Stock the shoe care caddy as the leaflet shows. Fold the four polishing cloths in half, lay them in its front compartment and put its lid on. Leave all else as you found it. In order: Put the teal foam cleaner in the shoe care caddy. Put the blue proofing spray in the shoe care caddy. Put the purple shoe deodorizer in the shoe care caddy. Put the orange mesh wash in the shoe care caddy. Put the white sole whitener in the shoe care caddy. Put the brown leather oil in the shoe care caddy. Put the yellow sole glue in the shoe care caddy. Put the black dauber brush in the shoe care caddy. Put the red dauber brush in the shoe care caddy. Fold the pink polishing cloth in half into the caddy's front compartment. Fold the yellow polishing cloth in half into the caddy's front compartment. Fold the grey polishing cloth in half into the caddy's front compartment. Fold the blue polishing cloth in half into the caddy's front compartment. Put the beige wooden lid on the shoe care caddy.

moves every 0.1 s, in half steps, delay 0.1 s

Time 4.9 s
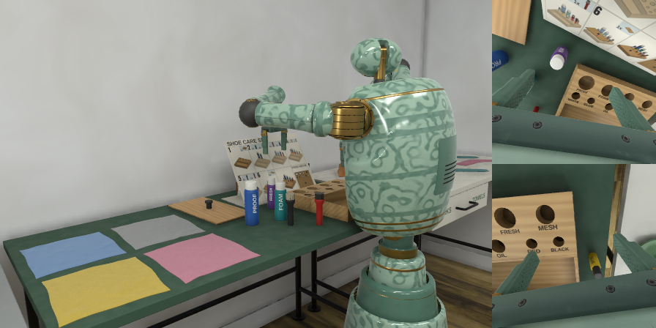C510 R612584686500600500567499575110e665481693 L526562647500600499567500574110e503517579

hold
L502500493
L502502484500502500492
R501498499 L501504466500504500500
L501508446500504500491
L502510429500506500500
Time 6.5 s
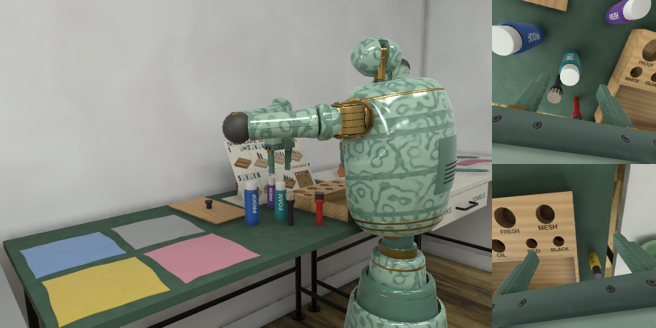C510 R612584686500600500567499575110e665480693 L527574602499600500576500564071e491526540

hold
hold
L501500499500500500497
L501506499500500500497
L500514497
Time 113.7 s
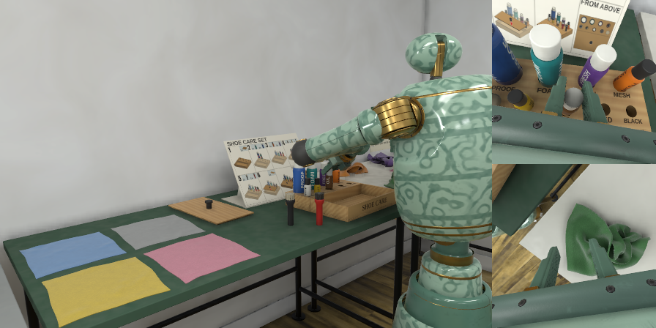C510 R666575694500600500487500599044e735526674 L580587657458564564584500555023e545552577

hold
Le497476506
L501498499
hold
hold
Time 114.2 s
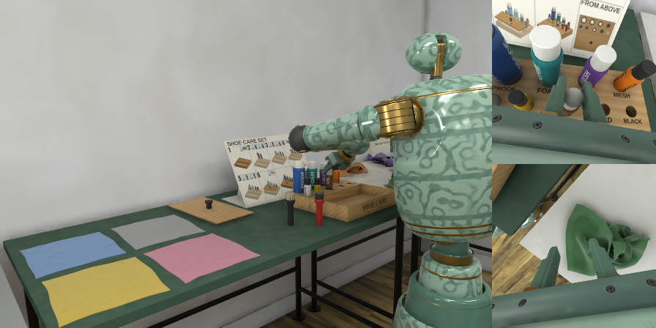C510 R666575694500600500487500599044e735525674 L579587657458565564584500555023e544540581

hold
L500500500
L500504500
L500508500
L500510500
L500510500
L501510499
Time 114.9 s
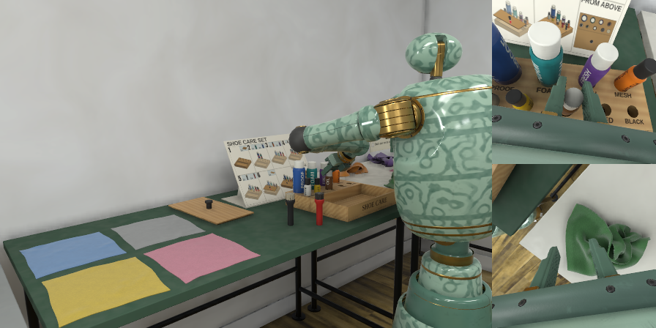C510 R666575694500600500487500599044e735525674 L579588657458565564584500555023e544541581

L501510499
L501510499
L500510500
L499510499
L499510499
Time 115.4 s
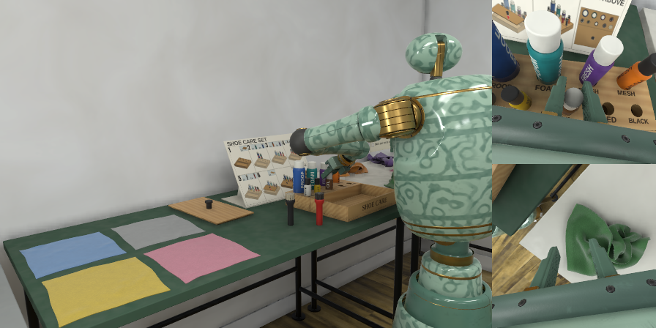C510 R666575694500600500487500599044e735525674 L580591657458565564584500555023e544543581

L501512499
L501512499
L501510499
L499510499
L500510500
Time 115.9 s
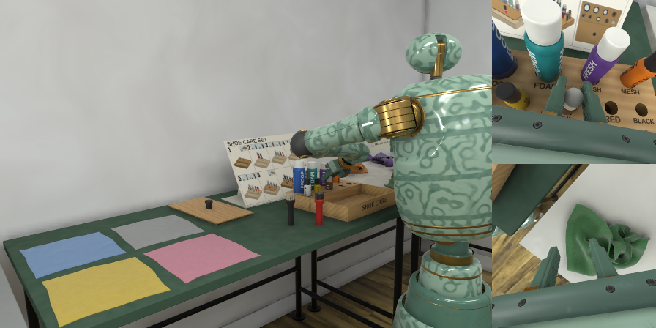C510 R666575694500600500487500599044e735525674 L580594657458565564584500555023e545545580

L500510500
L500498500
hold
L500498500
hold
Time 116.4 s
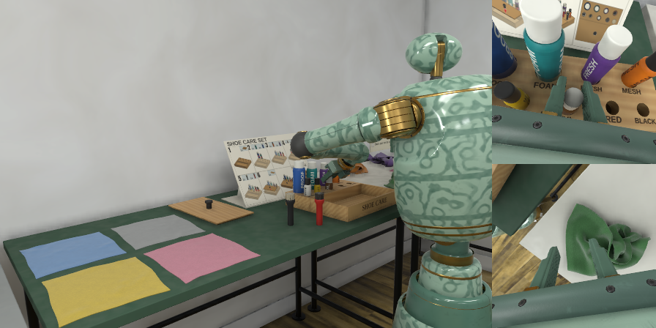C510 R666575694500600500487500599044e735526674 L579595657458565564584500555023e545545580

hold
hold
L500500500500500500512
hold
hold
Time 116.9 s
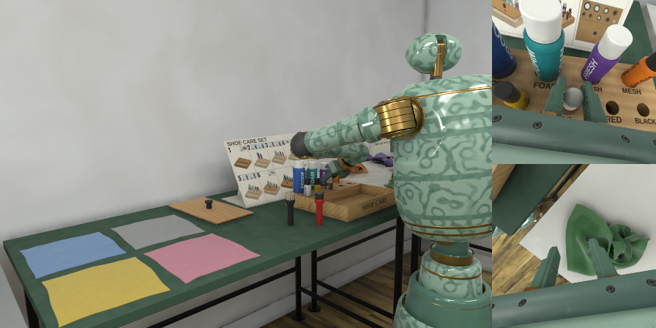C510 R666575694500600500487500599044e735525674 L579595657458565564584500555035e545546580

hold
hold
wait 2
L503492494
L506482489
L512464480
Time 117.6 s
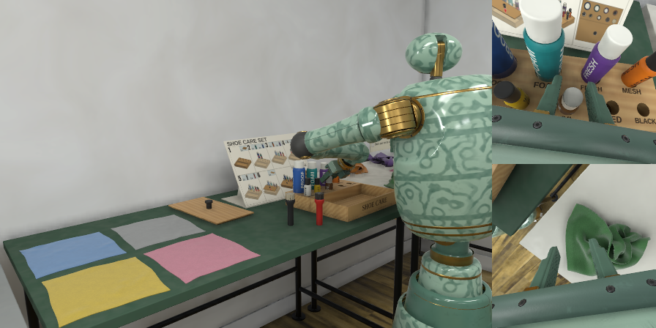C510 R666575694500600500487500599044e735525674 L580594657458565564584500555035e545545580

L516450473500500500503
L514440462497500497500e486472497
L503440451492500494500e476462487
L483454439485498490500e464460468
L463470433478498485505
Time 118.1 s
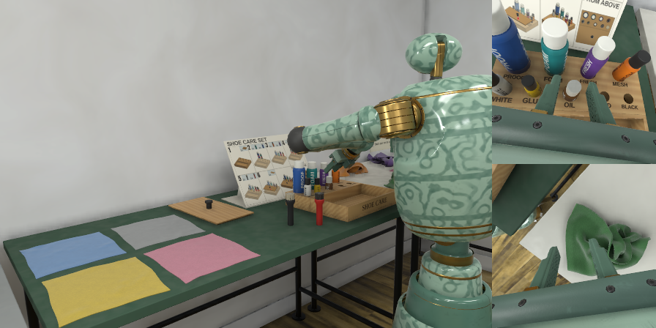C510 R666575694500600500487500599044e735526674 L582582649460567562584500554038e541540579

L451480428473500484500
L448484428472500482504
L448486428472498482500
L449486427472498482500
L448490425472500482500
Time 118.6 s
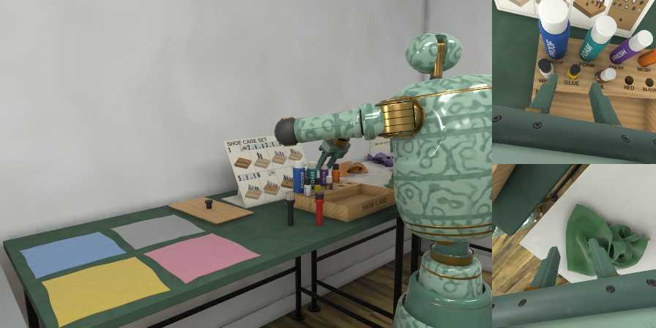C510 R666575694500600500487500599044e735525674 L571576631470584546584500555047e530531561

L445492428475500482505
L442498428476500484500
L442504428476500487500
L442508431476500487500
L441508432479498487503
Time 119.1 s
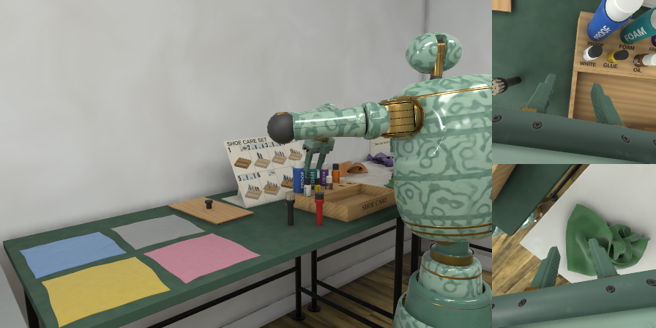C510 R666575694500600500487500599044e735525674 L557575612484595526584500554052e524527539

L441508432479498487500
L442508431479500487500
L444508432480500488500
L445512434482500490500
L453522445485500493500
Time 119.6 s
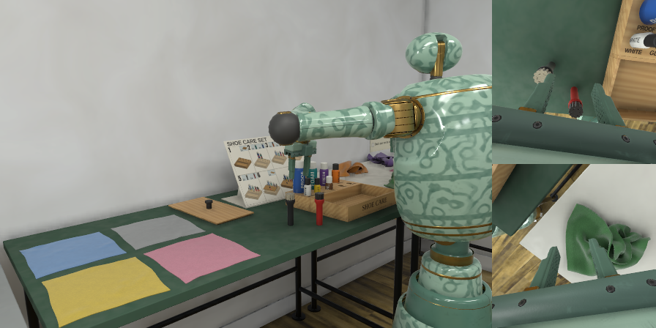C510 R666575694500600500487500599044e735525674 L542577594496600508584499555055e524525520

L464532457489500494503
L478530474
L489522488
L497512497
hold
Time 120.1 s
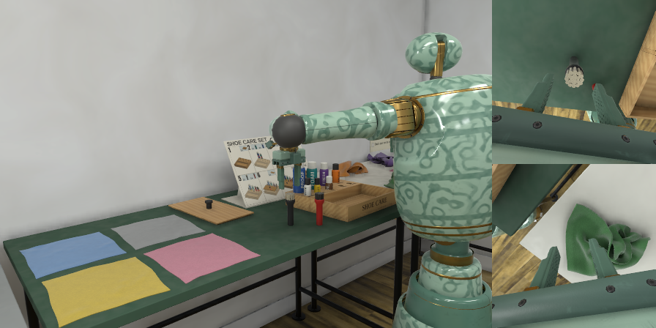C510 R666575694500600500487500599044e735525674 L534584584501600500584499555058e526527512

hold
L501498499
hold
L501504499
L500512500500500500497
L500522500
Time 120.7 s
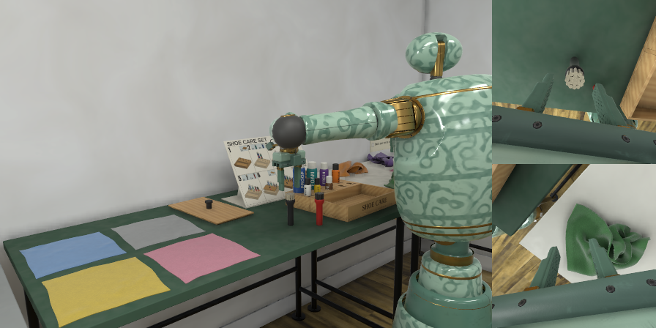C510 R666575694500600500486500599044e735525674 L534586584500600500584500555055e526527512

L501532499
L501542499499500501500
L501546499
L503544500
L503538500
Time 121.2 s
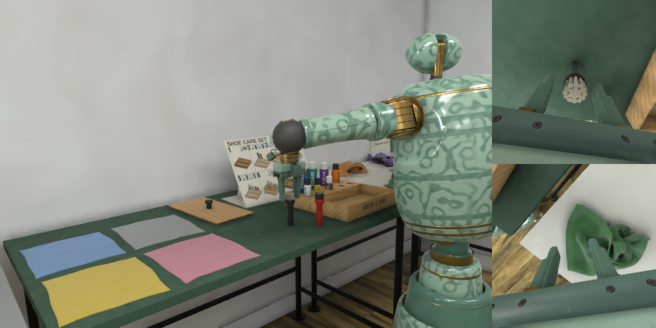C510 R666575694500600500486500599044e735525674 L534595584500600499584500555055e526530513

L501526499
L500516500
hold
hold
hold
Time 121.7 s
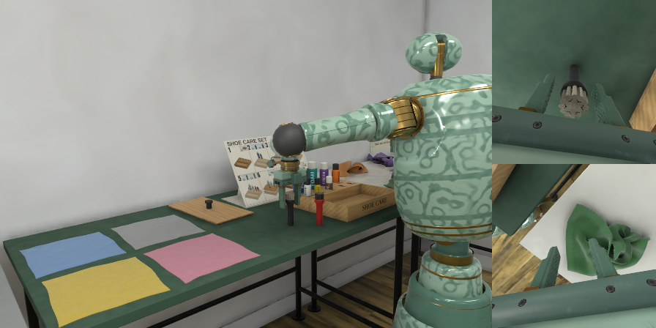C510 R666575694500600500487500599044e735525674 L534600584500600500584500555055e526533514

hold
L501498499500500500496
hold
L499500499500500500496
L499500499
L500500500500500500496
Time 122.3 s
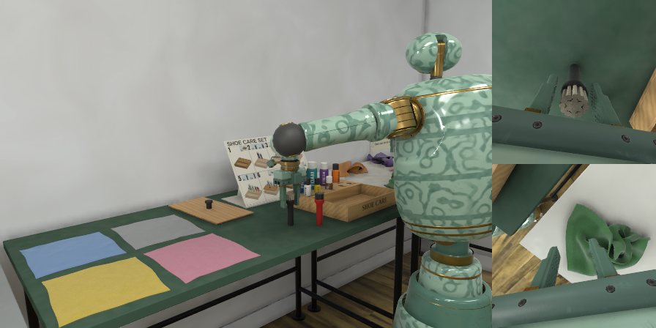C510 R666575694500600500487500599044e735525674 L534600584500600500584500555047e526533514

hold
L501498499500500500496
hold
L500500500500500500496
L500500500
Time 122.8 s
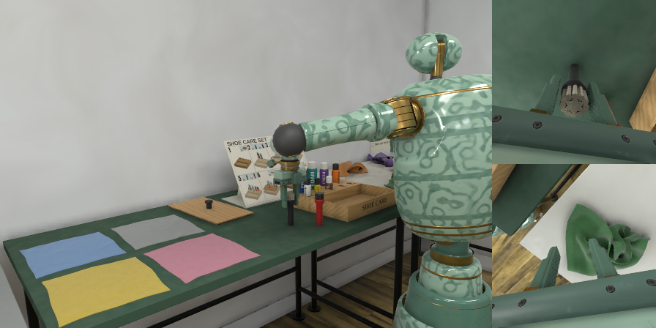C510 R666575694500600500487500599044e735525674 L534600584500600500584500555035e526533514

L500500500500500500496
hold
L501498499500500500496
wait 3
L500490500
L500478500
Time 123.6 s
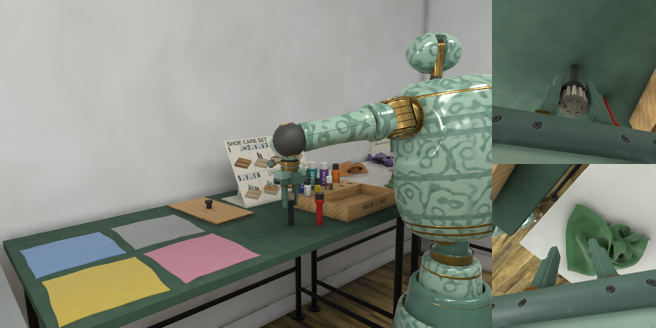C510 R666575694500600500487500599044e735525674 L535600584500600499584500555032e526533514

L500458500
L503440500
L507424504
L515420513
L533434529
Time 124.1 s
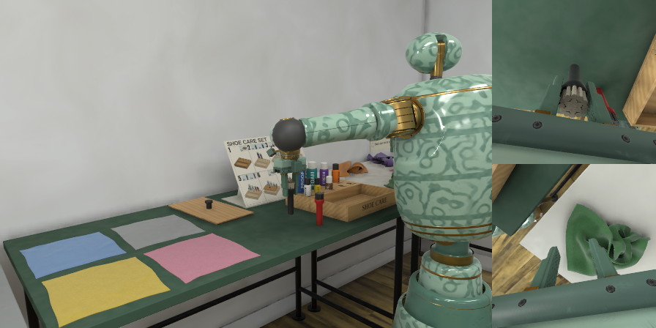C510 R666575694500600500487500599044e735525674 L535586585500600500584500555032e525527514

L550452546
L560474557
L564488561501500499500
L565496562
L567496561
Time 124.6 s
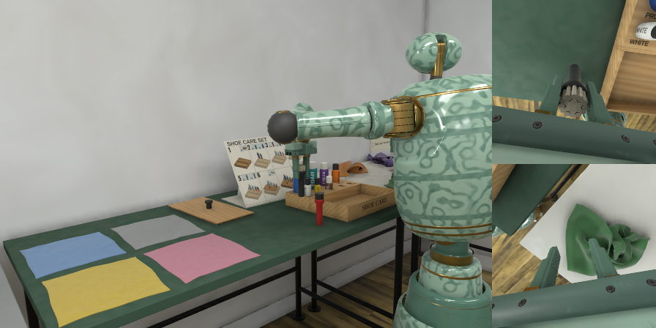C510 R666575694500600500487500599044e735525674 L549577598500600499584500555032e523525533

L567498561
L567496561
L565496562
L567498561
L565498562
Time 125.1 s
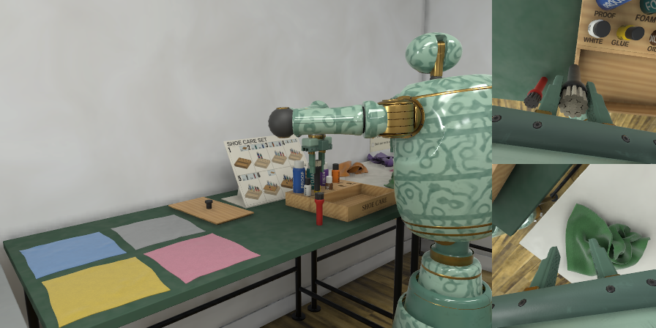C510 R666575694500600500487500599044e735525674 L564577613500600499584501555032e526523552

L565500562
L564500561e539504579
L564500561
L564500561
L565500562
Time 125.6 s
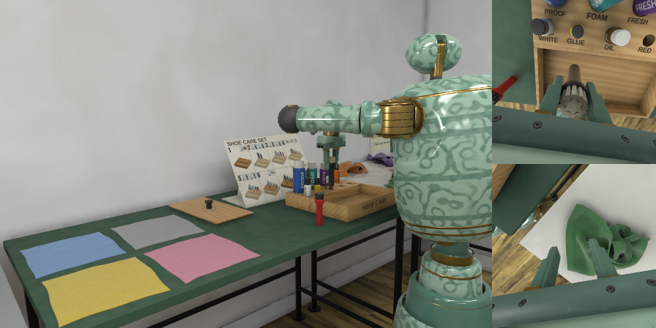C510 R666575694500600500487500599044e735526674 L581577630500600499584501555032e535523574

L565500562
L562500562
L561502564e564510558
L558502566
L549502572
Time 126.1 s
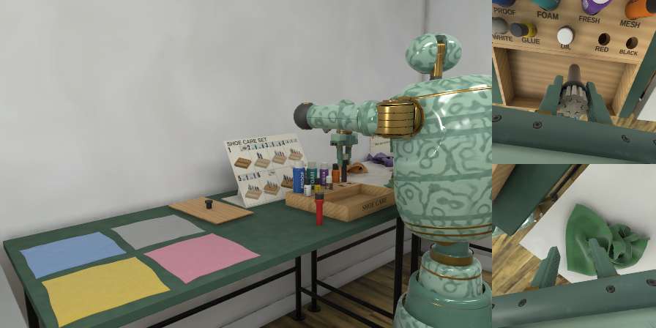C510 R666575694500600500487500599044e735526674 L597577646500600499584501555032e551522591

L542504576
L532506580
L524508583
L515514574
L510520557
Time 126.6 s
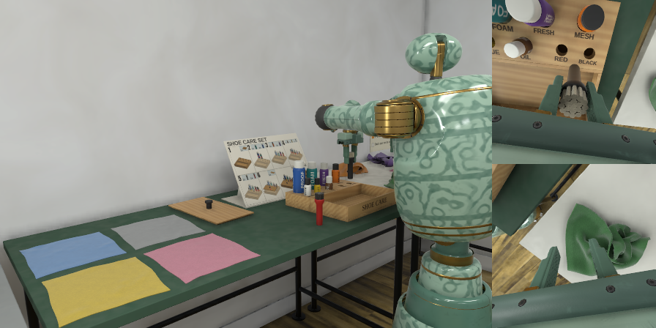C510 R666575694500600500487500599044e735526674 L608579667500600499584501555032e572524604

L505522531
L500520511
L496512501500500500500
hold
L499500499
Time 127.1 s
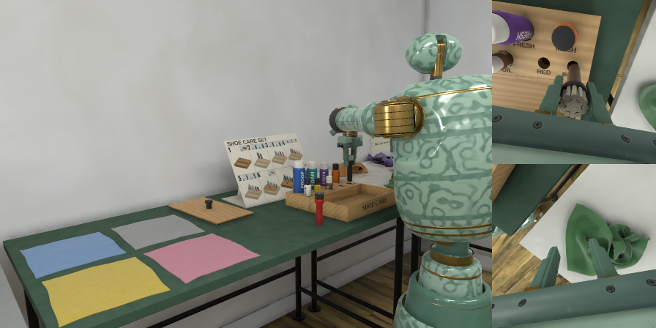C510 R666575694500600500486500599044e735526674 L609584675500600499584500555032e583528607

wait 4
L499498499
hold
hold
hold
L499500499
L497502497
L497504497
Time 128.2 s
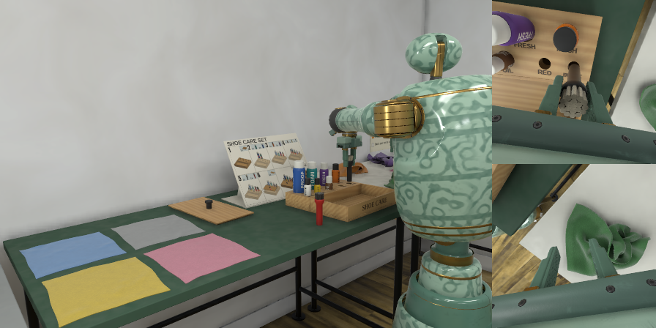C510 R666575694500600500487500599044e735526674 L609584675500600499584500555032e583528607

L499508499
L501510499
L501510499
L500508500
L499508499
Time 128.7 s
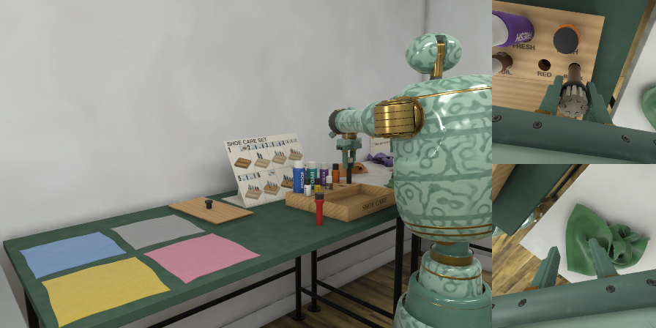C510 R666575694500600500487500599044e735526674 L608586675500600499584500555032e583529607

L500510497
L500510500
L500510500
L501510499
L500510497
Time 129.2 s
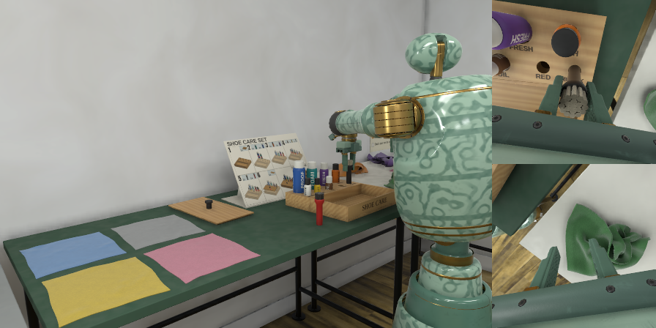C510 R666575694500600500487500599044e735526674 L608589675500600499584500555032e583531607

L499508499
L500508500
L500510500
L501510499
L501510499
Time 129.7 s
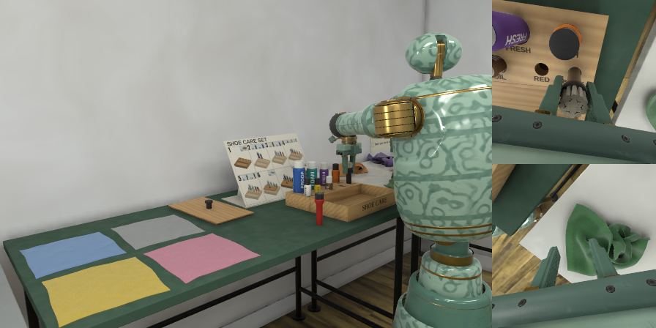C510 R666575694500600500487500599044e735526674 L608592675500600499584500555032e583532607

L500510500
L499510499
L499498499
hold
L500496500
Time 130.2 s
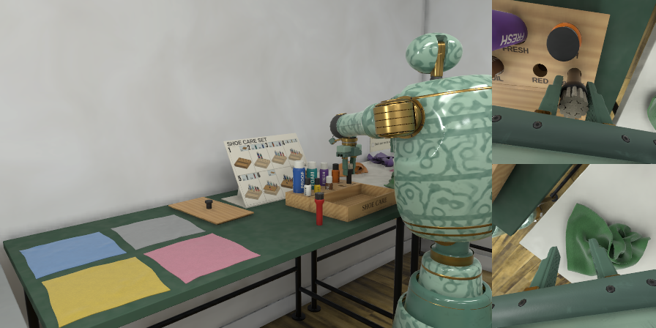C510 R666575694500600500487500599044e735526674 L608593675500600500584500555033e584533607

hold
hold
hold
L499500499500500500514
hold
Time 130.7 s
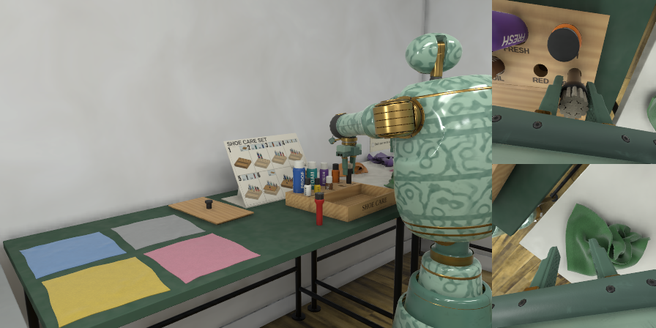C510 R666575694500600500487500599044e735526674 L608593675500600499584500555032e584533607

hold
L501498499
hold
hold
hold
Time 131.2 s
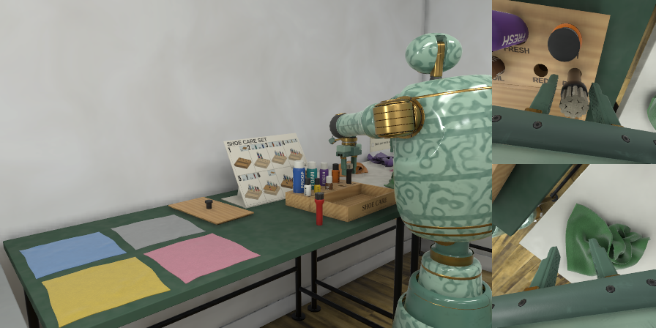C510 R666575694500600500487500599044e735526674 L608593675500600499584500555046e584533607

hold
hold
L500490500
L500478500
L501456499
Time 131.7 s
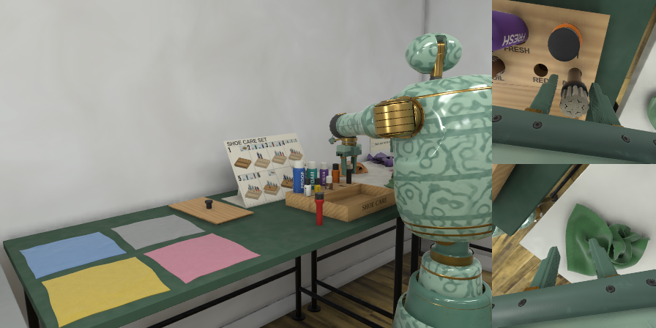C510 R666575694500600500487500599044e735526674 L608592675500600499584500555046e584532607

L499440496
L493428487
L486428474
L476450451
L465478431500500500503
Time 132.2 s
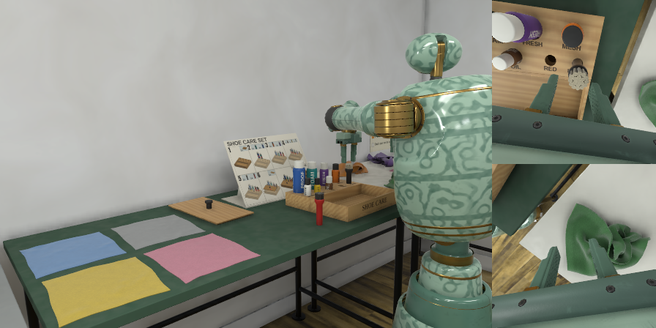C510 R666575694500600500486500599044e735526674 L607577672500600500584500555046e578525606

L458496421
L455500418
L457502417499500499500
L458504418
L457504417
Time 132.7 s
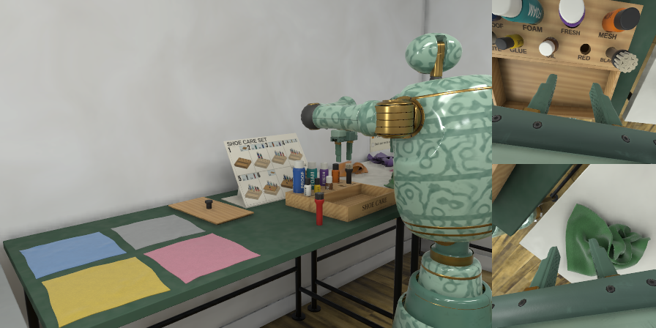C510 R666575694500600500487500599044e735526674 L597575653500600501584500555049e554523594

L455504418497500500503
L455502418
L458502418
L458504418
L457504417
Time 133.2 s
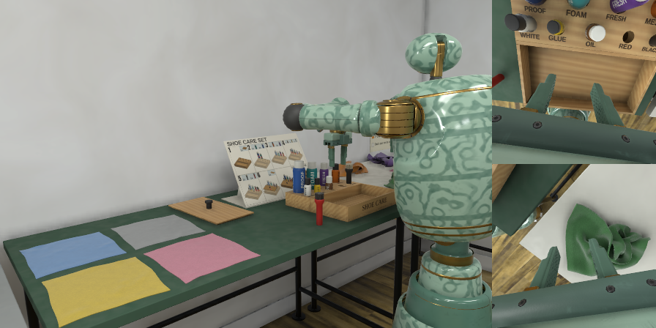C510 R666575694500600500487500599044e735526674 L586575632500600500584500555052e538521577

L457504417e455508418
L457504417e460510414
L457504417e467508416
L457504417499500501503
L457504417
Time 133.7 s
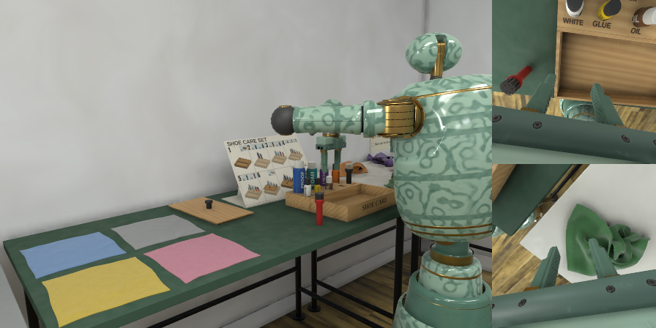C510 R666575694500600500487500599044e735526674 L574576610500600500584500555052e527523555

L457504417
L457504417
L458508421
L465524437
L473538454
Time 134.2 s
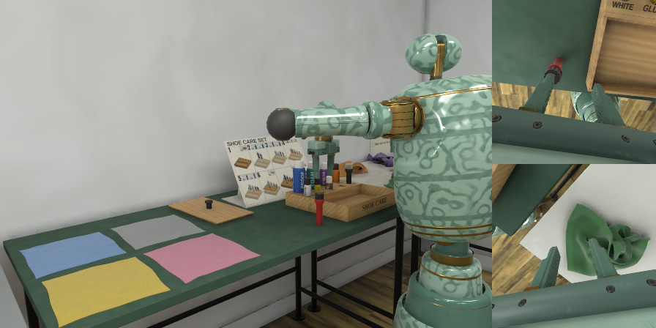C510 R666575694500600500487500599044e735526674 L563577588500600501584500555055e523524525

L482536473
L490526487
L496514496
hold
hold
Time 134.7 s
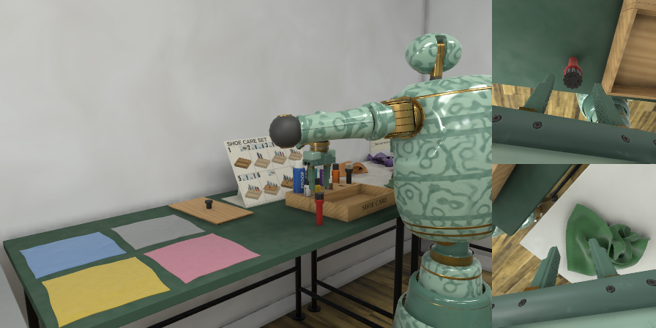C510 R666575694500600500487500599044e735526674 L559584583500600500584500554055e524527519

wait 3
L503498500
hold
hold
L500500500
hold
hold
L500504500
L501512499
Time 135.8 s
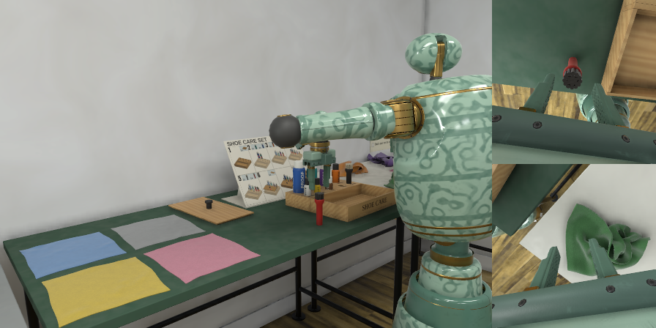C510 R666575694500600500487500599044e735526674 L559584583500600500584500555055e524527520

L500524497
L500534497
L499542499
L499546499
L500544497
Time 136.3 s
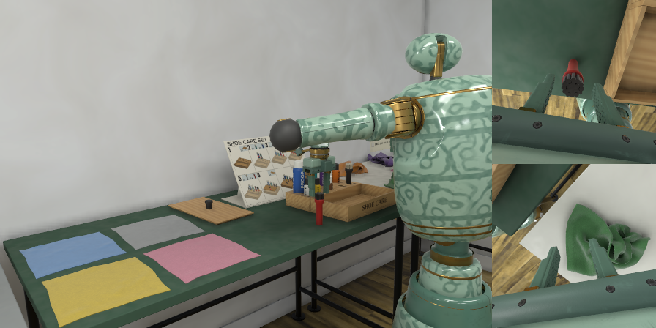C510 R666575694500600500487500599044e735526674 L559593583500600500584500555055e525532520

L500538497
L499528499
L499516499
L501506499
hold
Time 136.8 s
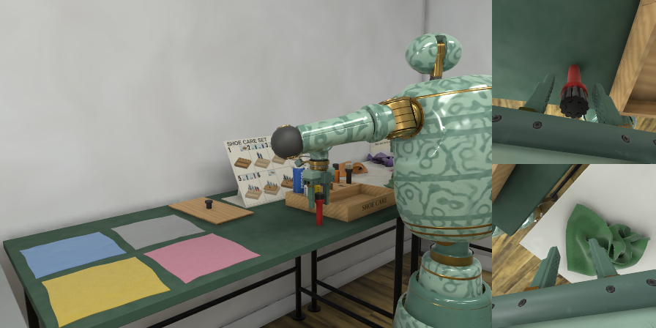C510 R666575694500600500487500599044e735526674 L559600582500600500584500555055e525535519

hold
hold
L500500500500500500496
hold
hold
L500498500500500500496
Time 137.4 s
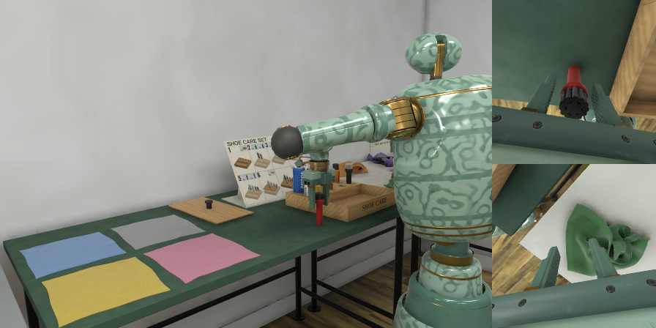C510 R666575694500600500487500599044e735526674 L559601582500600500584500555051e525535519

hold
L500498500500500500496
L501500499
L501500499500500500496
hold
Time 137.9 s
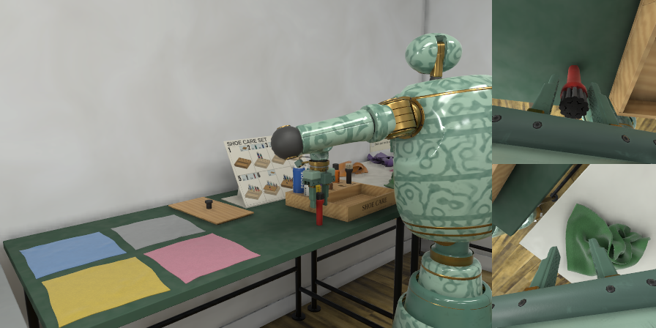C510 R666575694500600500487500599044e735526674 L559601582500600500584500555039e525535519

L500498500500500500496
hold
L500500500500500500496
hold
L501500499500500500496
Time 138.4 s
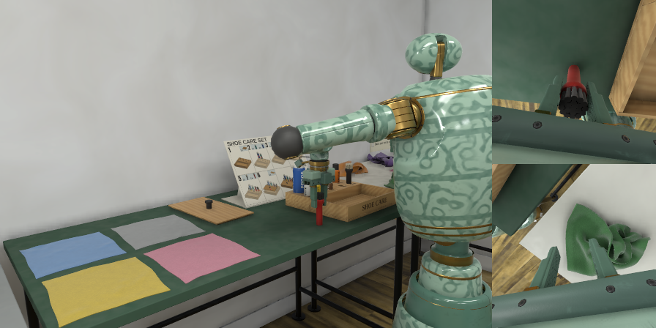C510 R666575694500600500487500599044e735526674 L559600582500600500584500555033e525535519

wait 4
L500490500
L500478500
L500458500
L501438499
L506424506500502500500
